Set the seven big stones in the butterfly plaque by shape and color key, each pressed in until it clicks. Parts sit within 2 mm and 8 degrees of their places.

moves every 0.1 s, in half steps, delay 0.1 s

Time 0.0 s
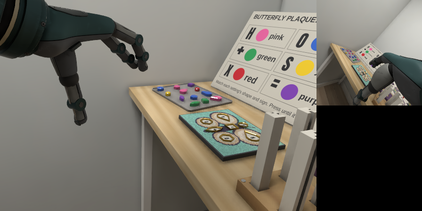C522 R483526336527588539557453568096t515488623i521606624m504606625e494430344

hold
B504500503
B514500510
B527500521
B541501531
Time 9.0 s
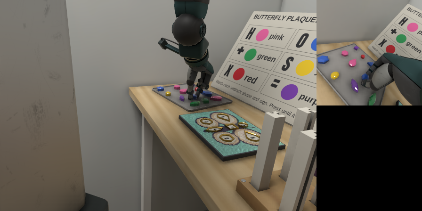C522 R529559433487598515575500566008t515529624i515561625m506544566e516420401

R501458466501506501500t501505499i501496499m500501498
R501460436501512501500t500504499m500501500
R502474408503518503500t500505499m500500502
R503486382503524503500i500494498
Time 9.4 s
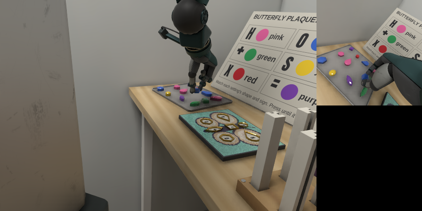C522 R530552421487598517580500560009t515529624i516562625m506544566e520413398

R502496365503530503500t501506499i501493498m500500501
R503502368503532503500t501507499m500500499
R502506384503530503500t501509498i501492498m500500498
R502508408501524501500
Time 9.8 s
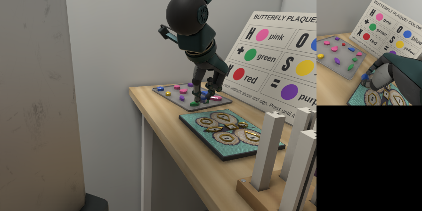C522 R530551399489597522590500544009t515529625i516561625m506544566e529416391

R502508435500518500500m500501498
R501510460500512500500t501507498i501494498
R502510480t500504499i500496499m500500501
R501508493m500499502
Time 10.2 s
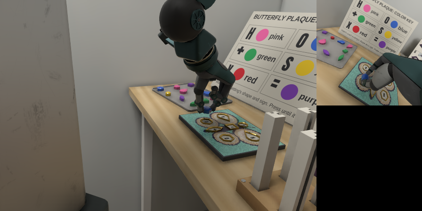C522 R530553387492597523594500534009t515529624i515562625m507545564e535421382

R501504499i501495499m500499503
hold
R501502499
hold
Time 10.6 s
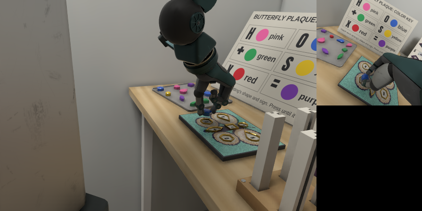C522 R530554386492597523594500534009t515529625i516562626m507544567e536422382

hold
hold
R503508500501502501500
R504518498503504500500
R503520497503504500500
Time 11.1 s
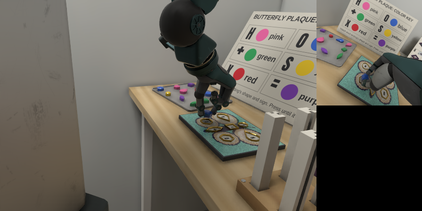C522 R531556386492597524595500532009t515529625i516562626m507544567e536424381

R500516497
R500510500
R500508500
hold
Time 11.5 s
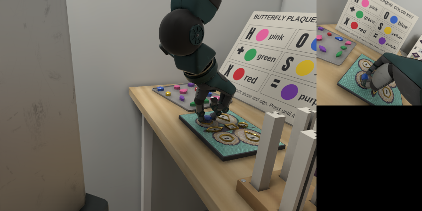C522 R531558386492597525595500531009t515529625i516562626m507544567e535426381

R500502500
hold
hold
Rt500502499i500498499
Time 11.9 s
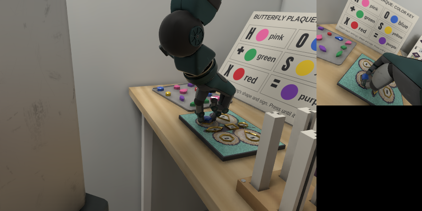C522 R531558386492597525595500531009t515529624i516562626m507544567e535427381

Rt501500500i500499500
Rt500498500i500502500
Rt500496500i500504500
Rt500496500i500504500
Rt500498500i500504500m500500501
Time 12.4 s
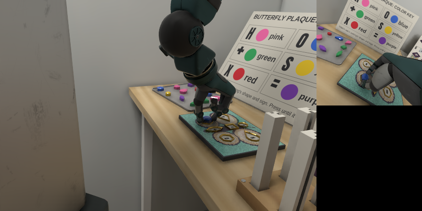C522 R531558386492597525595500531015t515525625i516565626m507544567e535427381

R500500500t500501500m500499503
Rt500501500i499502500m500500505
R500496500i499501500m500500505
R500488500m500500502
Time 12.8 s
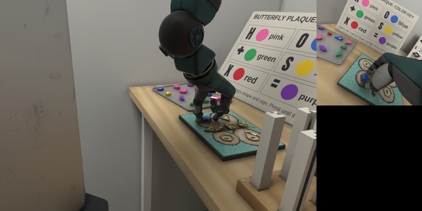C522 R531558386492597525595500531015t515525625i515568626m507543572e535427381

R496478499499502504500m500500502
R486470495495502512500
R480474495492504517500m500500502
R479486497492504517500
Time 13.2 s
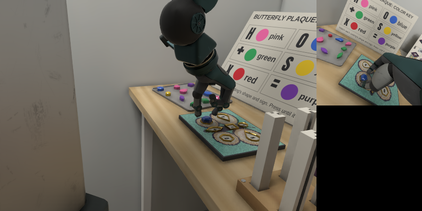C522 R528553385486596522595507530015t515525625i515568626m507543574e536420382

R484496497494502513500
R491500498496502507500
hold
R499500501
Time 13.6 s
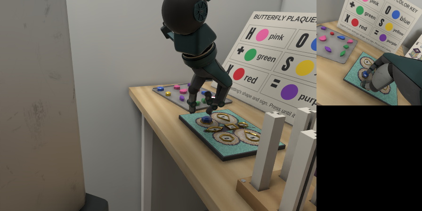C522 R526553385480596520595514528015t515525625i515568626m507543574e535417383

hold
hold
hold
R500508500500500500500
R499514501
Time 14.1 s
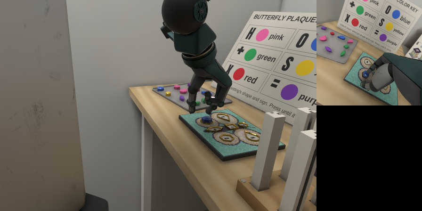C522 R526553385480596520595514528015t515525625i515568626m507543574e535417383

R499518501
R499518501
R497520500
R497522500
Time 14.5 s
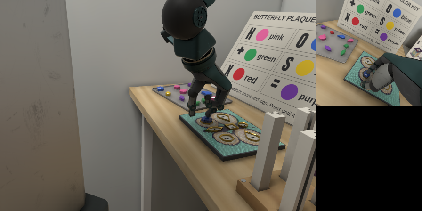C522 R526555385481596521595513528014t515525625i515566625m507543574e535420383

R494524500
R492524500i499505502
Ri499507503
R487520499i499509503
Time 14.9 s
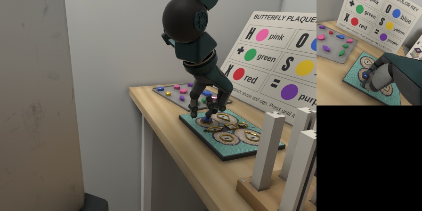C522 R527556385482596521595511528012t515525625i516562623m507543574e535420383

R487506499i499511503
R486492504496496504500i498512503
R486472525496486502500i498511502
R483456552494472497500
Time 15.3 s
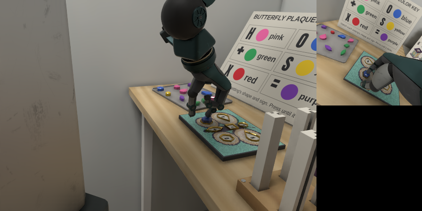C522 R526553387480596519594513532017t515525625i515573627m507543574e534417385

R472456582493454493500i500497499
R462468605491442489500i501494499
R457480623491436486500
R453490630492436485500
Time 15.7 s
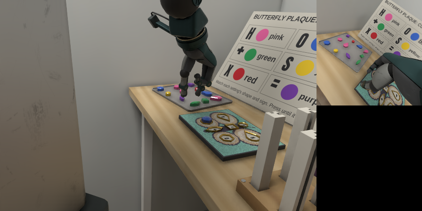C522 R519546405483598505577509563016t515525625i515569626m507543574e521406398

R452496632493438483500
R451500633496440480500i500499500
R448504633499442480500
R449512629500448482500
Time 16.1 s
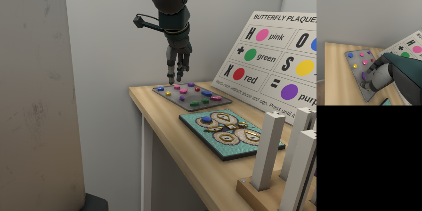C522 R511546432496600497544504590015t515525625i516568626m507543574e504404408

R455522613501458484500
R464530588502468489500
R476532557502480491500
R486532531503490494500
